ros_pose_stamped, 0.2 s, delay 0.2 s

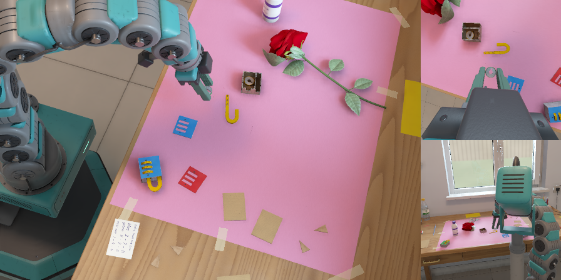R 475 149 67, 27 20 -94, 19 -97 -15, 24. Camera 640 -513 1105, -10 46 -88, 95 30 5
pose: {position: {x: 0.4746, y: 0.1487, z: 0.0672}, orientation: {x: -0.982, y: -0.081, z: -0.147, w: 0.089}}
gripper: {position: 0.0239}

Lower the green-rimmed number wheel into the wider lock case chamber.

pose: {position: {x: 0.5322, y: 0.2158, z: 0.0680}, orientation: {x: -0.973, y: -0.077, z: -0.143, w: 0.163}}
gripper: {position: 0.0178}
